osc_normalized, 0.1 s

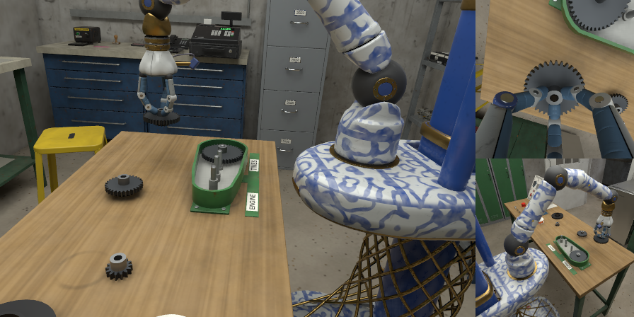R 553 -153 135, 0 -1 -100, 27 96 -1, 17, tips 0 -18 146, 14 9 146, -12 7 145. Base. Camera 443 724 387, -10 -91 -40, -99 9 5

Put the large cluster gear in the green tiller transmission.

[-0.112, 0.083, -0.003, 0.000, 0.000, 0.000, 0.98, 0.000, 0.000, 0.000, 0.000, 0.000, 0.000, 0.000, 0.000, 0.000, 0.000, 0.000, 0.000]
